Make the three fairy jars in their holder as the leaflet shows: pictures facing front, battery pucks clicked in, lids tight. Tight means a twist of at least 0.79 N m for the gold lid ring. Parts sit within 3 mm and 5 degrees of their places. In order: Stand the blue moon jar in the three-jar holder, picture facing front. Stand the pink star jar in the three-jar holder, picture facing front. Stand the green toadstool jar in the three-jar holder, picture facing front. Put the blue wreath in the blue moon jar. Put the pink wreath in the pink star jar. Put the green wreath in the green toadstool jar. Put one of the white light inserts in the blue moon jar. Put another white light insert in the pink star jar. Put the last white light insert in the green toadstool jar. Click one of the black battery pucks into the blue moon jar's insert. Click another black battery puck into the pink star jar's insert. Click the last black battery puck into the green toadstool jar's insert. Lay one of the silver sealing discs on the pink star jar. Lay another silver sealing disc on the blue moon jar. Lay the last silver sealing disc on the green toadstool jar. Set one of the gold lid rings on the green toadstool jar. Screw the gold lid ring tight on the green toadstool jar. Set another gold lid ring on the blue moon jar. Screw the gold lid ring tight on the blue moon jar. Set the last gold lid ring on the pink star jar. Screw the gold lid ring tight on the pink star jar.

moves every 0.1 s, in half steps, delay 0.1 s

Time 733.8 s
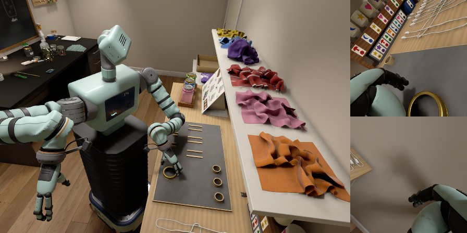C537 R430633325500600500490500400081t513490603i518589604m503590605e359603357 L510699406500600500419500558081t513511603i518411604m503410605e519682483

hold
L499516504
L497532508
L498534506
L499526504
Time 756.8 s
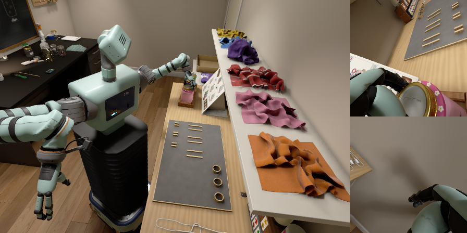C537 R430633325500600500490500400081t513490603i518589604m503590605e359603357 L540677576500600500437500577070t514502605i517419606m502420605e466666581

L498494499500494500500t501504500i500495499m500493500e501508496
L500496500500496500500t499506499i501495499m501493500
L500496500500496500500m501495500
Lt498503500
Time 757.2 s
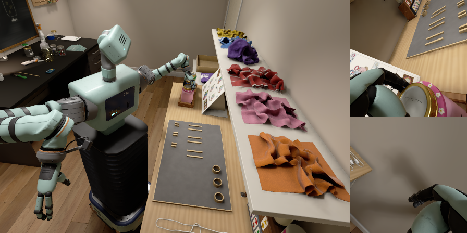C537 R430633325500600500490500400081t513490603i518589604m503590605e359603357 L540676576500600500433500574080t515507604i517414605m502414605e466667580

hold
hold
hold
Lt499497501i500505501m501503500
Lt499492501i500510501m501508500
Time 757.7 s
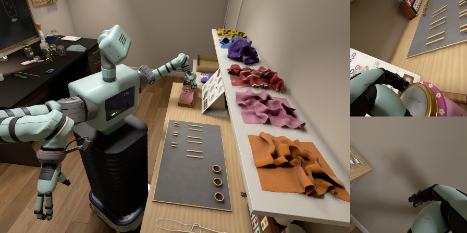C537 R430633325500600500490500400081t513490603i518589604m503590605e359603357 L540676576500600500433500574081t513509604i517413605m503413605e466667580

Lt499489501i500513501m500512500
Lt500489500i500511500m500512500
Lt500497501i500502500m499500500
Lt501482502i500510501m500503500
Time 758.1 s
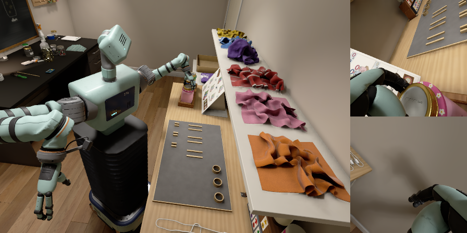C537 R430633325500600500490500400081t513490603i518589604m503590605e359603357 L541676576500600500433500574068t513502604i518422605m503422605e466667580

Lt501467500i499519501m500507500
Lt502463498i499523500m501510499
L500498500500498500500t502464496i499525499m501512499
L501496498500492500500
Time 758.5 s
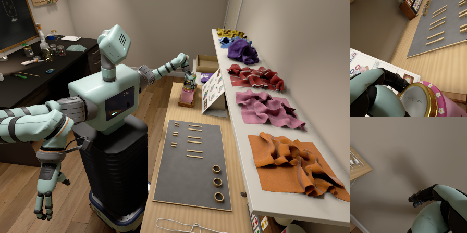C537 R430633325500600500490500400081t513490603i518589604m503590605e359603357 L540676576500600500433500574066t512499606i518421606m503421605e466667580

L500494497500486500500
L498492499500478500500
L498490499500472500500
L498490499501472498500
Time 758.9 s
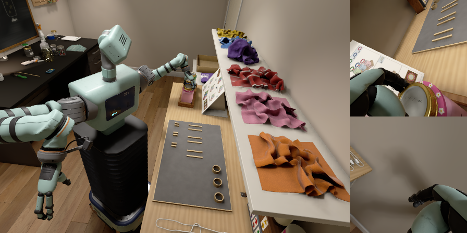C537 R431633325500600500490500400081t513490603i518589604m503590605e359603357 L541676576500600500423500564065t512499605i518421606m503421605e464668580

L497490500501472498500
L497492500500476500500e494508495
L500494500500482500500
hold
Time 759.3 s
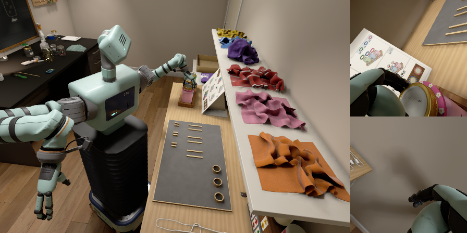C537 R430633325500600500490500400081t513490603i518589604m503590605e360604357 L540675576500600500412500548065t512499605i518421606m503421605e462670579

hold
hold
hold
L497498498500502500500
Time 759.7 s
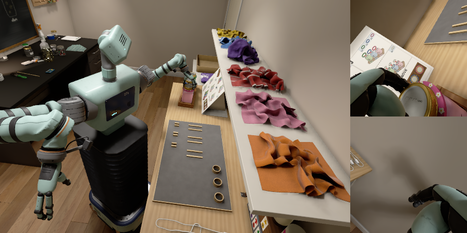C537 R430633325500600500490500400081t513490603i518589604m503590605e360604357 L541675576500600500411500546065t512499605i518421606m503421605e462670578

L497500498
L498502499
L500504500
L500502500
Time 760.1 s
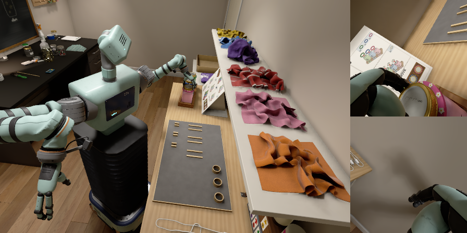C537 R430633325500600500490500400081t513490603i518589604m503590605e360604357 L540676576500600500412500547065t512499605i518421606m503421605e462671578

hold
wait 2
Lt501482501i499513501m500506500
Lt500499500i500500501m500500501
Lt500501500i500499500m500499500
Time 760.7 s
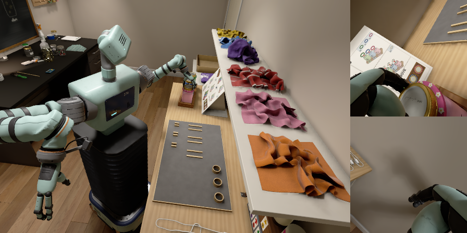C537 R430633325500600500490500400081t513490603i518589604m503590605e360604357 L540676576500600500412500547066t512500605i518421606m503421605e462671578

Lt500501500i500498500m500498500
Lt500501501i500498500m500498500
Lt500501500i500497500m500497500
Lt501505499i500494499m500491500
Lt501507498i500495498
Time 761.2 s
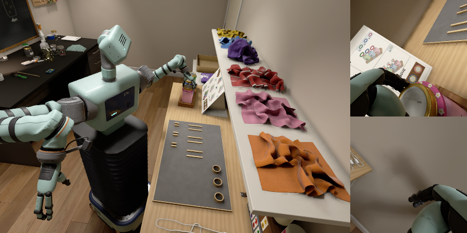C537 R430633325500600500490500400081t513490603i518589604m503590605e360604357 L540677576500600500412500547074t512504605i518417606m503418606e462671578

Lt501507498i500496499
Lt500504499i500498499
Lt500501500i500497499
hold
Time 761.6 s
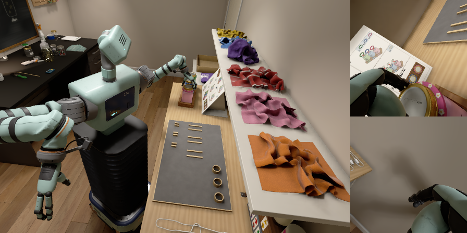C537 R430633325500600500490500400081t513490603i518589604m503590605e360604357 L541677576500600500412500547081t513511603i518414605m503410606e462672578

hold
hold
L499488502
L499470502
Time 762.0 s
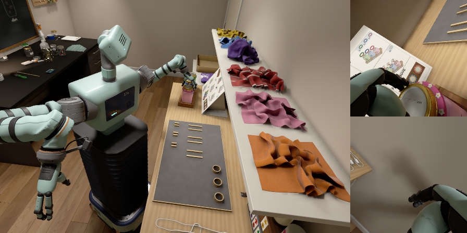C537 R430633325500600500490500400081t513490603i518589604m503590605e360604357 L540676576500600500412500547081t513510603i518412604m503410606e462672578

L494458508498492496500
L485456516495480491500
L468464534493470487500e467510490
L449474554494462485500e453522478
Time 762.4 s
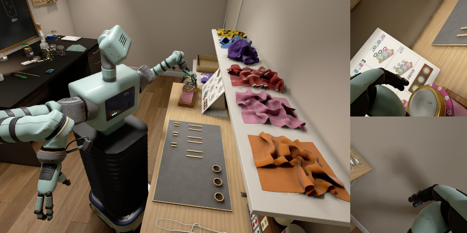C537 R430633325500600500490500400081t513490603i518589604m503590605e360604357 L538668579505600498408505538081t513510603i518411604m503410606e459668580

L434484570497456485500e441526471
L426492577498454486500e440528466
L422498579500454487500e447528463
L419500576501454488500e454526461
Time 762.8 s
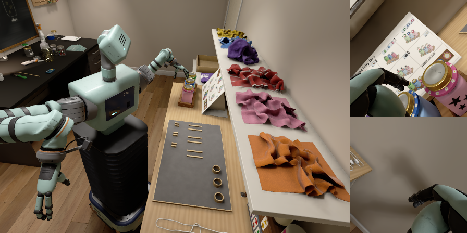C537 R430633325500600500490500400081t513490603i518589604m503590605e359603357 L524665594517598499402517505081t513510603i518411604m503410606e448673574

L421498570501456488500e461524462
L427496560503460490500e468518467
L441496545502468494500e476514476
L459494529501476496500
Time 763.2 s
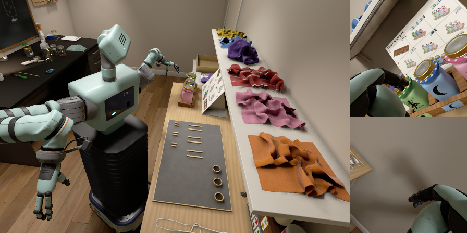C537 R430633325500600500490500400081t513490603i518589604m503590605e359603357 L507665609525597507407526474081t513510603i518411604m503410606e439678565

L478496515501486498500
hold
hold
hold
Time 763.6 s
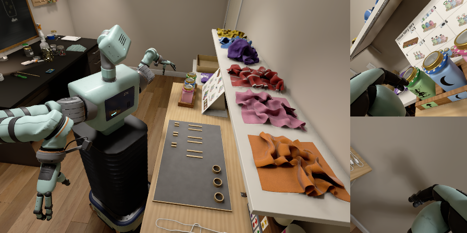C537 R430633325500600500490500400081t513490603i518589604m503590605e359603357 L503665612526596509410527467081t513510603i518411604m503410606e436679563

hold
hold
L502498501
hold
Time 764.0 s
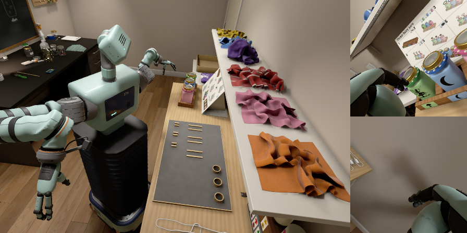C537 R430633325500600500490500400081t513490603i518589604m503590605e359603357 L503665612526596509410527467081t513510603i518411604m503410606e436679563

hold
hold
hold
hold
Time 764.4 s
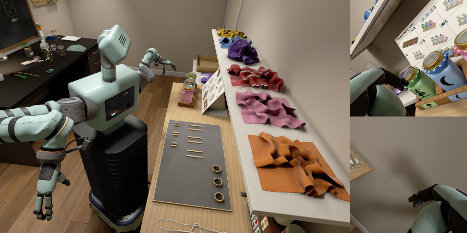C537 R430633325500600500490500400081t513490603i518589604m503590605e359603357 L503665612526596509410527467081t513510603i518411604m503410606e436679563

done
